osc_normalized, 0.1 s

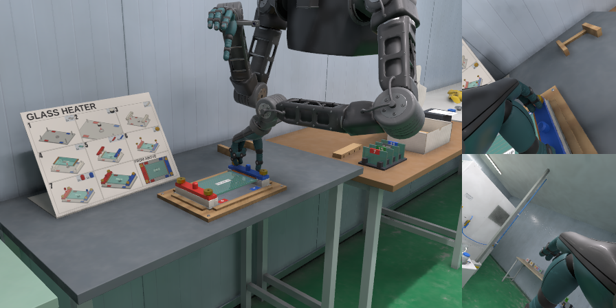R 419 41 449, 46 54 -70, 44 54 71, 96, tips 15 -12 123, 21 106 124, 4 106 125, -13 107 122. L 299 -22 69, 0 0 -100, -24 97 0, 67, tips 15 -6 125, 24 -87 125, 6 -89 125, -10 -40 66. Base. Camera 1048 1102 546, -50 -81 -31, -85 52 0

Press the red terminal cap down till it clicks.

[0.000, 0.000, 0.000, 0.000, 0.000, 0.000, -1.00, 0.000, 0.000, 0.000, 0.000, 0.000, 0.000, 0.000, 0.000, 0.000, 0.000, 0.000, 0.000, 0.005, -0.002, 0.027, 0.000, 0.000, 0.000, -0.52, 0.000, 0.008, 0.002, 0.000, -0.008, -0.002, 0.000, 0.000, 0.000, 0.000, 0.000, 0.000, 0.000, 0.000, 0.000]
